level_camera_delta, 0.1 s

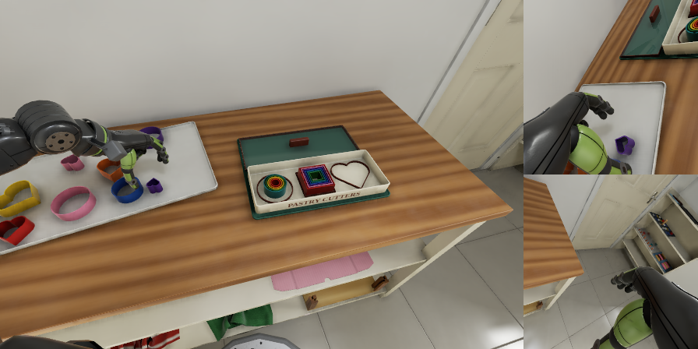R 529 245 142, 0 100 1, 63 -1 78, 96, tips 15 -12 123, 21 106 124, 4 106 125, -13 107 122, -28 104 102. L -271 427 394, 0 100 0, -42 0 -91, 78, tips 15 0 125, 24 -93 125, 7 -94 125, -10 -40 66, -22 -39 59. Base. Head 10 48. Camera 515, 0 75 67, 100 0 0

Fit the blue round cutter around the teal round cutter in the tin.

R500500500 L448500499500500500499t500500500i500500500m500500500r500500500l501500500 B500500500
